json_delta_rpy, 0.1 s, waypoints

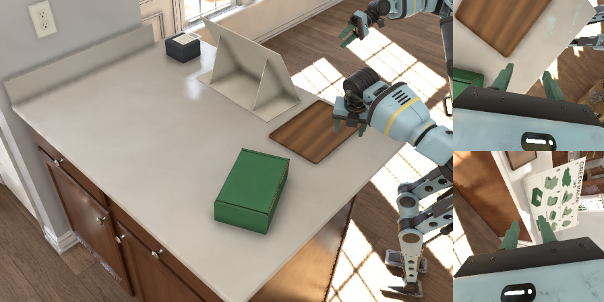R 500 -275 151, 56 71 -43, 27 34 90, 40. L 429 336 171, 0 -30 -95, -100 0 -1, 60. Base. Camera 486 1392 969, 22 -72 -66, -96 -29 0

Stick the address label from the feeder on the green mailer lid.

{"right": {"position": {"x": 0.5, "y": 0.9, "z": -0.3}, "rotation": {"roll": 0.4, "pitch": 0.2, "yaw": -0.1}}, "left": {"position": {"x": 0.0, "y": -0.6, "z": 0.1}}, "base": {"forward": 19.1, "left": -57.9, "turn_left": 1.6}}
